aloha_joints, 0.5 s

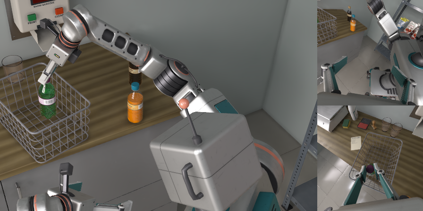R joints 143 18 -73 47 -142 122 -21, 818 -225 287, 50 7 -86, 14 -99 0, 26. L joints 106 34 -28 117 -93 109 -30, 436 78 244, -13 -80 -58, -99 6 14, 144. Torso joints 122. Camera 14 744 1243, 29 -69 -66, -91 -42 4
[1.855, 0.586, -0.483, 2.036, -1.620, 1.898, -0.516, 1.00, 2.493, 0.311, -1.272, 0.825, -2.471, 2.131, -0.358, 0.18, 0.122]

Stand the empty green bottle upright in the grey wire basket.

[1.855, 0.587, -0.482, 2.037, -1.620, 1.899, -0.517, 1.00, 2.325, 0.423, -1.258, 1.084, -2.464, 2.078, -0.199, 0.17, 0.122]
